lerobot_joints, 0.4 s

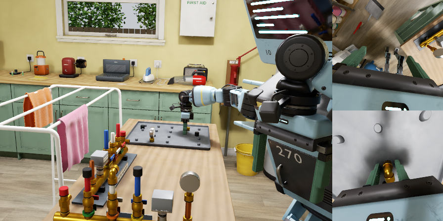R joints 127 124 -107 52 -88 80 -35, -22 -841 19, 0 0 -100, -59 -80 0, 39. L joints 133 39 -72 96 -74 115 -118, 487 209 323, 0 0 -100, 0 -100 0, 110. Torso joints 384. Base. Camera 904 504 556, -49 -83 -25, -87 50 4
{"right_j1.pos": 127.4, "right_j2.pos": 123.7, "right_j3.pos": -106.7, "right_j4.pos": 51.7, "right_j5.pos": -88.0, "right_j6.pos": 79.6, "right_j7.pos": -35.0, "right_grip.pos": 35, "left_j1.pos": 133.5, "left_j2.pos": 38.9, "left_j3.pos": -72.4, "left_j4.pos": 95.8, "left_j5.pos": -74.3, "left_j6.pos": 115.1, "left_j7.pos": -117.8, "left_grip.pos": 100, "t1.pos": 383.7, "forward.pos": 0.0, "left.pos": 0.0, "turn_left.pos": 0.0}

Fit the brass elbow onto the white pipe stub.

{"right_j1.pos": 127.5, "right_j2.pos": 123.3, "right_j3.pos": -107.0, "right_j4.pos": 50.9, "right_j5.pos": -87.7, "right_j6.pos": 80.0, "right_j7.pos": -34.9, "right_grip.pos": 11, "left_j1.pos": 133.5, "left_j2.pos": 39.0, "left_j3.pos": -72.4, "left_j4.pos": 95.8, "left_j5.pos": -74.3, "left_j6.pos": 115.1, "left_j7.pos": -117.8, "left_grip.pos": 100, "t1.pos": 383.7, "forward.pos": 0.0, "left.pos": 0.0, "turn_left.pos": 0.0}
